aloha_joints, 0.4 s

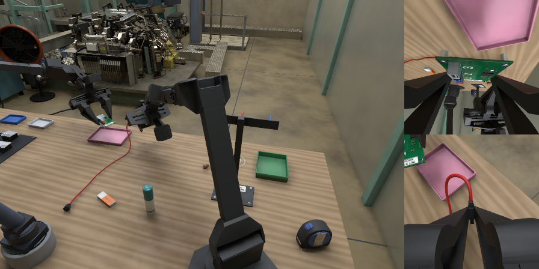R joints 42 29 85 23 35 150, 464 -49 78, 26 53 -81, 84 -54 -8, 6. L joints 29 36 74 50 73 -98, 445 88 100, -29 -67 -68, 93 -37 -3, 49. Camera -235 -481 566, 81 23 -54, 29 -96 1
[0.505, 0.622, 1.283, 0.866, 1.274, -1.712, 0.74, 0.729, 0.500, 1.481, 0.398, 0.605, 2.626, 0.09]

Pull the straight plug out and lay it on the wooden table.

[0.505, 0.622, 1.283, 0.866, 1.274, -1.712, 0.59, 0.765, 0.647, 1.270, 0.120, 0.874, 2.900, 0.00]
